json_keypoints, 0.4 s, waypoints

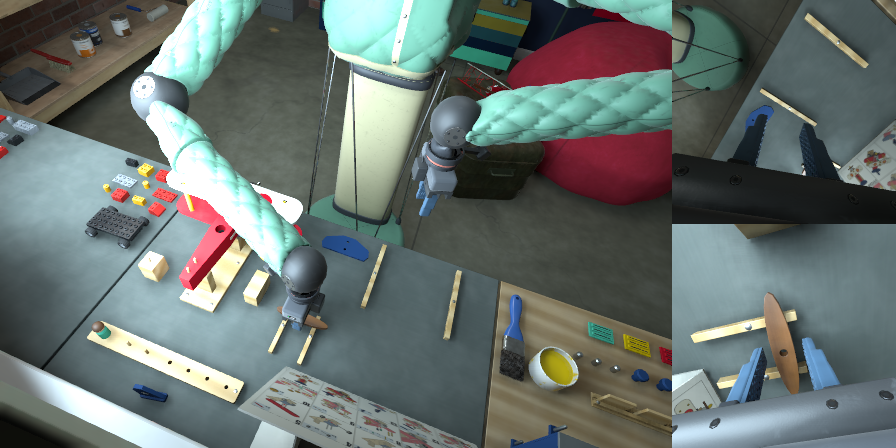R 732 50 29, 0 0 -100, -100 0 0, 43. L 492 226 263, 0 0 -100, 94 35 0, 39. Base. Camera 1080 187 854, -60 -15 -78, -35 93 9
{"right": {"points": [732.3, 50.0, 148.8, 763.6, 49.7, 28.7, 700.8, 49.7, 28.8]}, "left": {"points": [492.0, 226.1, 383.3, 519.2, 236.1, 263.2, 464.1, 215.3, 263.4]}, "base": [0.0, 0.0, 0.000]}

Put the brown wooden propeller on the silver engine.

{"right": {"points": [732.4, 49.4, 144.7, 763.8, 49.0, 24.7, 701.0, 49.4, 24.7]}, "left": {"points": [492.1, 225.8, 383.4, 519.2, 235.8, 263.2, 464.2, 215.0, 263.5]}}
